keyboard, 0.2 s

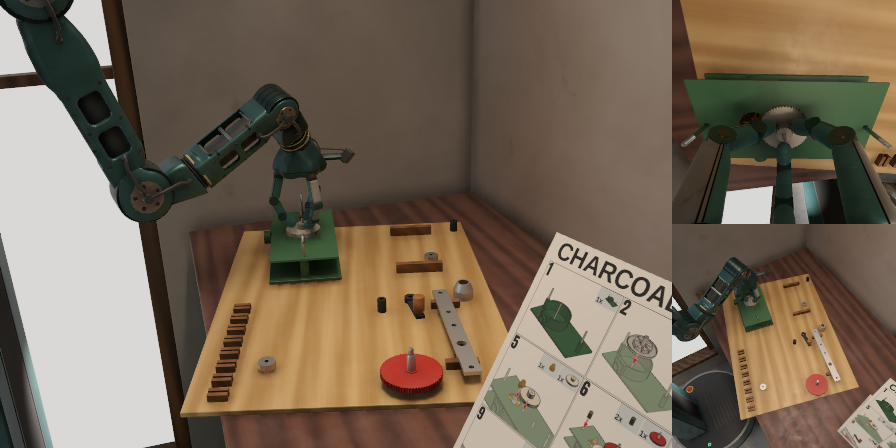R -88 477 1250, -1 100 0, -43 0 -90, 24, tips 0 -20 152, 17 10 152, -19 11 152. Base. Camera 562, -2 37 93, 100 5 0

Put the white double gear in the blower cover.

> r10 z2 middle 1 -1 0
